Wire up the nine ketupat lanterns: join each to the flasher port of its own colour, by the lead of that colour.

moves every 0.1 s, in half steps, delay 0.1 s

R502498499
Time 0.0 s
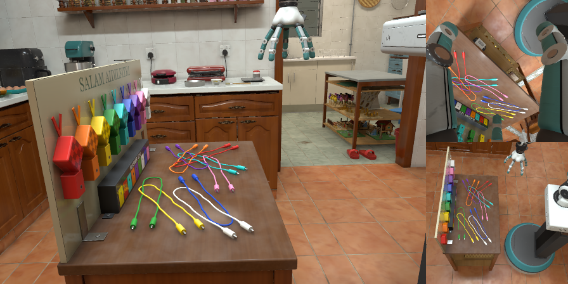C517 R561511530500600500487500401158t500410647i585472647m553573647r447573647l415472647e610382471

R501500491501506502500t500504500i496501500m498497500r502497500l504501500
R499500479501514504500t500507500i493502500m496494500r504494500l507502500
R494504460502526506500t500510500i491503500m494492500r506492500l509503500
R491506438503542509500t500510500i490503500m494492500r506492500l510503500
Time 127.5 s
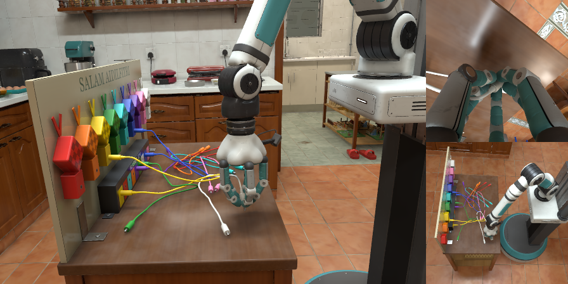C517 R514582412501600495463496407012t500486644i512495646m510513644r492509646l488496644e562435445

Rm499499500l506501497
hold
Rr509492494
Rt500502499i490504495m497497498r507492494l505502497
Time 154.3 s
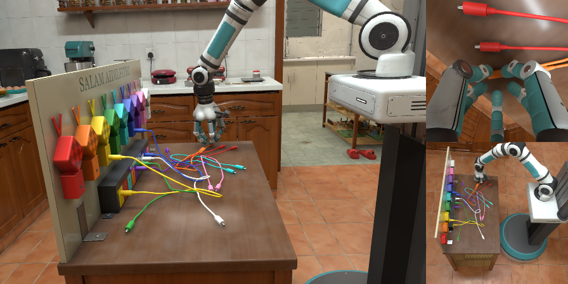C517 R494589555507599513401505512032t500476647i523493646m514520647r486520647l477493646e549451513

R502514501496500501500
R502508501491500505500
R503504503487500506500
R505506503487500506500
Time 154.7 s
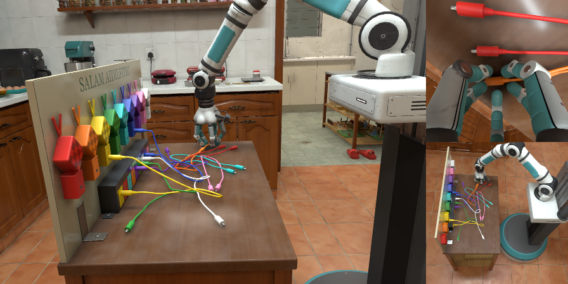C517 R494592555505599511401504513032t500476647i523493646m514520647r486520647l477492646e549453515

R502506501491500505500
hold
R502500499498500501500
Ri501500500l499500500
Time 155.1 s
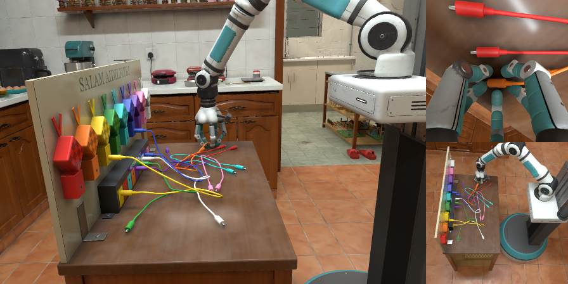C517 R494593555502600504401501513032t500476647i523492646m514519646r486520647l477492646e550453517

hold
Rt500504499i498501500m498498500r502498500
R501500498t500506499i496501500m497497500r503496500
Rm497497500
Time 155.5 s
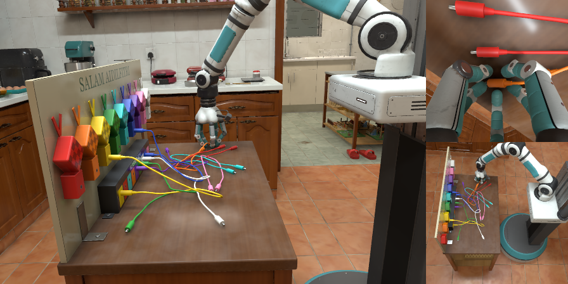C517 R494593555502600504401501512031t500477647i523493646m514519646r486519647l476492646e550454517

R504500501t500504500i496501500m497496500r503496500
R505498503t500504500i496502500m498496500r503496500
R505496503i496501500m498496500r503496500
R502494501t500504500i501500500m500500501r503495500
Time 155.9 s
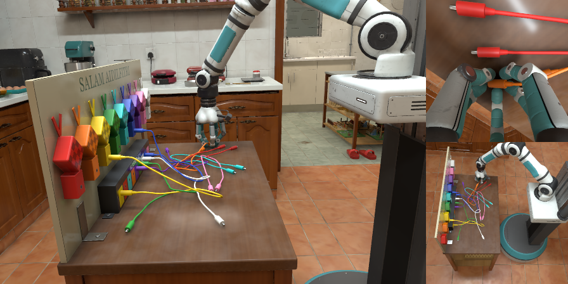C517 R494593556502600504401501512020t500483646i519494646m511515647r489515647l476492646e550453517

R502488501t500504500i501500500m500501500r503495500
R501484498t500504500r503495499
R501482496t500500499i497501498m498496498r502498498l502500499
R498482492t500503497i492503496m495492495r504494495l506502497
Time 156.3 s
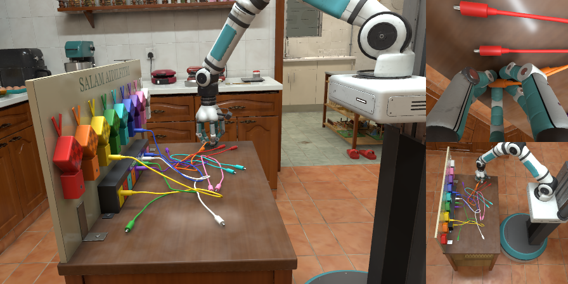C517 R494591556502600504401502512015t500487647i519494647m511516647r492511648l476492646e551452517

R497482490t500507496i488504494m493489494r507490493l511503496
R497484489t500507496m494492495r506491494l509503496
R497484489i492504496m496494497l506502497
R497480489t500507496i496502498m498496498l504501498
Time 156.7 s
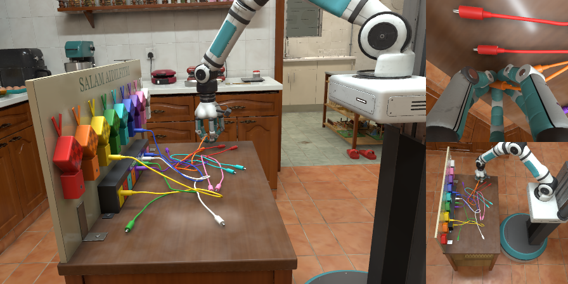C517 R494588554502600504401502512009t500487646i513495644m507511645r494510646l481494644e551450515

R497478489i498501499r504491495l501500500
R498480492m497498498r504490494
R501488496
hold
